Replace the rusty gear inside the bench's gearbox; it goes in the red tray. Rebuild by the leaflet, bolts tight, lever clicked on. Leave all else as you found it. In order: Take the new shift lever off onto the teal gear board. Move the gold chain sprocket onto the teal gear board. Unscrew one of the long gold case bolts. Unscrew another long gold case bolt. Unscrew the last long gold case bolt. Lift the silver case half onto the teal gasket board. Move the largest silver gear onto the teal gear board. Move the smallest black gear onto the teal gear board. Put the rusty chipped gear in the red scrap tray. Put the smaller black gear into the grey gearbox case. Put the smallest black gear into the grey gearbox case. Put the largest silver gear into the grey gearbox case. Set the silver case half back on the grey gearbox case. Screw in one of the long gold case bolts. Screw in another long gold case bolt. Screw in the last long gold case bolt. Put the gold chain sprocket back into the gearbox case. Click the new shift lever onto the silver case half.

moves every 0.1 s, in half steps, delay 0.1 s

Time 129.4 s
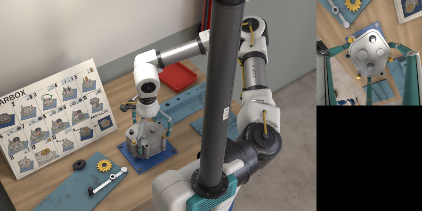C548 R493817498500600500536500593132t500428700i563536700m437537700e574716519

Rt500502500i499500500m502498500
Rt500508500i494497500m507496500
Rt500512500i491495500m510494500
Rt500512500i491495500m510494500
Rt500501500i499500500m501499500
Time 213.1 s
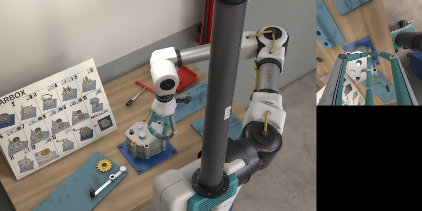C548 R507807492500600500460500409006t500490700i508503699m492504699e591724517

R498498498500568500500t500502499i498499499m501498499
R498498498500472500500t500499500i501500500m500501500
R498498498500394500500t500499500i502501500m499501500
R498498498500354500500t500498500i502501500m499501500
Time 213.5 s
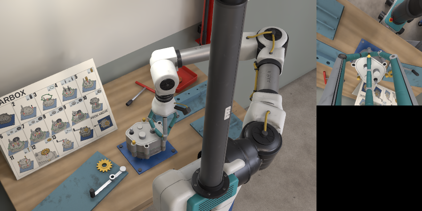C548 R507807492500600500421500439007t500489700i509504700m491505699e591725517

R500498496502340500500t500498500i502501500m498501500
R500498496502336500500t500497500i502501500
R500498496500334500500t500498500
R498496498500332500500m499501500
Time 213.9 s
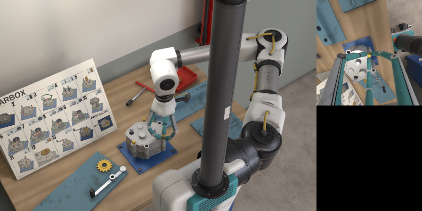C548 R507807492500600500489500401013t500486700i511506700m489506699e591727517

R498498498500332500500i501501500
R500498498500332500500
R500498496502334500500
R500496496502334500500
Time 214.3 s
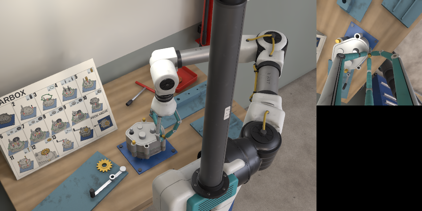C548 R507807492500600500571500430015t500485700i513507700m488507699e591729517

R500498496500334500500e498428494
R498498498500334500500e498408490
R498496500500332500500
R500498498500332500500e506468494
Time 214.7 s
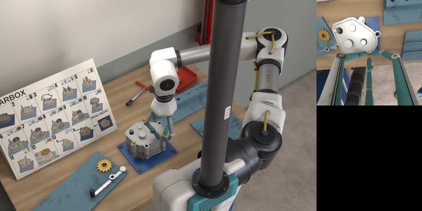C548 R506807492500600500599500511016t500485700i513507700m488507699e590722517

R502498498500332500500
R500498498500334500500e508504498
R500496498500334500500
R500498498500334500500e508508498
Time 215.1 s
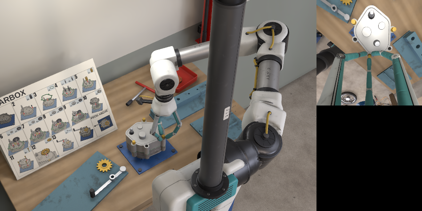C548 R507807492500600500553500585016t500485700i513507700m488507699e590718516

R500498498500334500500
R500498498500332500500t500504500i497499500m501499501
R498498496500332500500t500506500i495497500m503498501e506508500
R498498496500332500500t500506500i495497500m504498501
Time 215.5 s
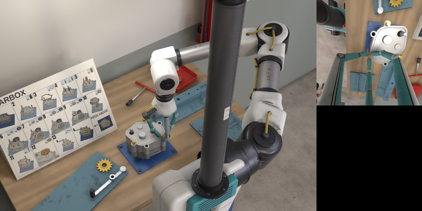C548 R507807492500600500468500595015t500486700i512507700m488507699e590720516

R498498498502334500500t500506500i495497500m505497500
R498498498502342500500t500501499i494497499m501500499e504504500
R500498498500384500500t500503499i498499499m504499499
R498498498500432498500t500507497i493496497m509497497
